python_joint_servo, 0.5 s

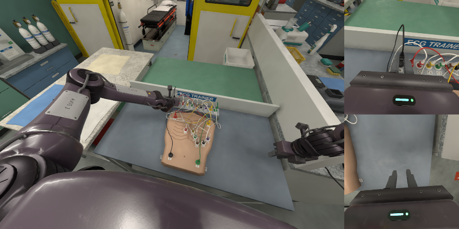R joints 105 85 -116 114 -73 -6 -63, 405 -399 182, 12 1 -99, 1 -100 0, 26. L joints 84 31 -123 81 -12 -41 -54, 692 155 128, 82 0 -57, 1 -100 0, 12. Torso joints 816. Base. Camera 126 16 718, 58 16 -80, 26 -97 0
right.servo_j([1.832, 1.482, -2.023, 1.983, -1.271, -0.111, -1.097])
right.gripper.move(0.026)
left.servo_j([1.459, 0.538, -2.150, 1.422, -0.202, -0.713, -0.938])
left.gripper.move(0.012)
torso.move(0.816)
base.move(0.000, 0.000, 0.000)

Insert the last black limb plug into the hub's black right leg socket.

left.servo_j([1.422, 0.513, -2.169, 1.374, -0.155, -0.706, -0.948])
left.gripper.move(0.000)
